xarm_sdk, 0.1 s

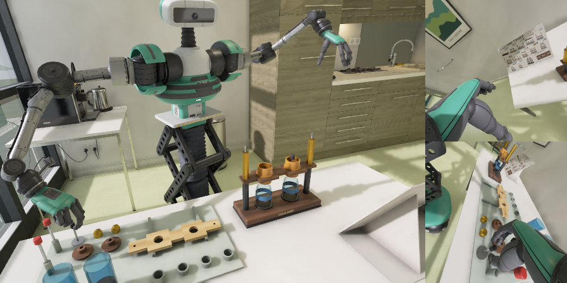R 212 -604 822, 0 0 -100, 70 71 0, 25, tips 15 27 124, 24 67 126, 6 67 125, -10 40 66, -21 39 60. L 410 489 1205, 0 0 -100, -100 1 0, 96, tips 15 12 123, 21 -106 124, 4 -106 125, -13 -107 122, -28 -104 102. Base. Camera 952 -597 1309, -74 55 -38, 62 79 -5
right.set_servo_cartesian([211.9, -604.1, 821.6, -179.9, -0.2, 135.2])
right.set_gripper_position(222)
right.move_thumb(14.8, 26.9, 124.2)
right.move_index(24.0, 66.6, 125.7)
right.move_middle(6.0, 67.2, 125.3)
right.move_ring(-9.9, 40.3, 65.7)
right.move_little(-21.4, 39.0, 59.8)
left.set_servo_cartesian([410.2, 489.2, 1205.3, 179.7, 0.0, -90.5])
left.set_gripper_position(850)
left.move_thumb(15.1, 12.0, 123.1)
left.move_index(21.1, -105.7, 124.2)
left.move_middle(4.0, -106.2, 125.3)
left.move_ring(-12.5, -106.9, 121.6)
left.move_little(-28.1, -104.4, 102.2)
base.move(0.0, 0.0, 0.0)

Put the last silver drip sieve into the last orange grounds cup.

right.set_servo_cartesian([211.7, -604.2, 821.7, -179.8, -0.2, 135.2])
right.set_gripper_position(170)
right.move_thumb(14.8, 30.9, 124.2)
right.move_index(24.0, 60.6, 125.7)
right.move_middle(6.0, 62.2, 125.3)
right.move_ring(-10.0, 40.4, 65.3)
right.move_little(-20.6, 38.7, 59.5)
left.set_servo_cartesian([410.3, 489.3, 1205.2, 179.7, 0.0, -90.5])
